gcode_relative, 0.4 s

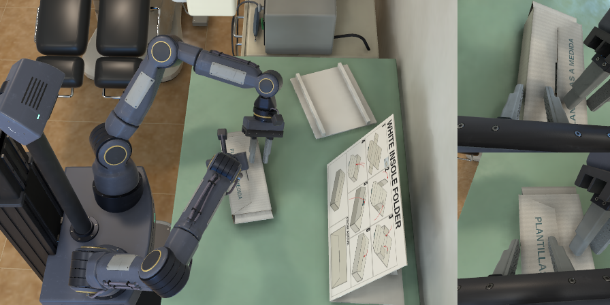R 428 122 69, 1 60 -80, 98 16 13, 42. L 511 134 64, -14 -62 -77, -94 -16 30, 31. Base. Camera 530 -840 1602, -6 54 -84, 100 3 -5

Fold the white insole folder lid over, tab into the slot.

T1 G91 G1 X-2.4 Y-4.3 Z5.5 A-0.2 B0.2 C0.0 S41.9
T2 G91 G1 X3.0 Y5.2 Z5.7 A0.0 B0.0 C0.0 S30.4
